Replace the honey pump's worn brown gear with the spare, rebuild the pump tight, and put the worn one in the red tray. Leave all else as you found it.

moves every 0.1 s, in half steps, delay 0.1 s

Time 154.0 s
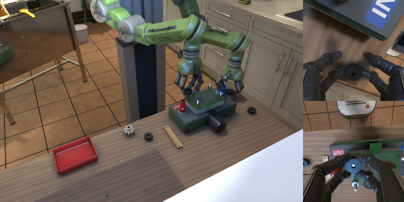C539 R532640441500600500581500559007t519489646i518512645m482512646r482488645e475593491 L584670474500600500422500563044t518530647i518470647m482478644r482522644e550612543

R498498502500392500500e502494500 Lm500506499r500494499
R498498502500392500500e502502498 Lm500505499r500496499
R500498502500392500500e502502498 Lm500504500r500497500
R500498502500390500500e502500498 Lm500502500r500499500
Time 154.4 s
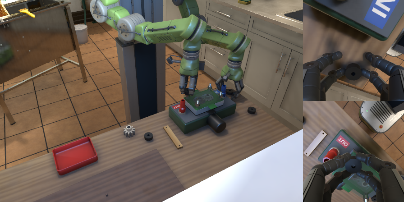C539 R532640441500600500513500599007t519489646i518512645m482512645r482488645e475593491 L585670474500600500422500563044t518530647i518470647m482477645r482522645e550613543

R498498502500390500500e502500498 Lm500501500r500500501
R498498502500392500500e502500498 Lm500499500r500501501
R500498502500392500500e502500498 Lm500498501r500502501
R500498504500392500500e502500500 Lm500497501r500502501
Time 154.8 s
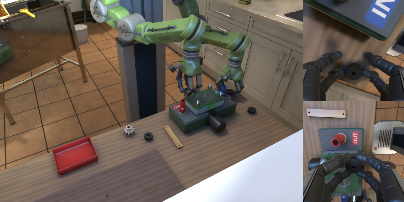C539 R532640441500600500437500578007t519489646i518512645m482512645r482488645e475593491 L584670474500600500422500563044t518530647i518470647m482476645r482524646e550613543

R498498504500392500500e502500500 Lm500495501r500504501
R498498502500392500500e502500500 Lm500495501r500505501
R498498502500390500500e502500498 Lr500504500
R498498502500390500500t499506497i501491496m501492496r501510496e502500500
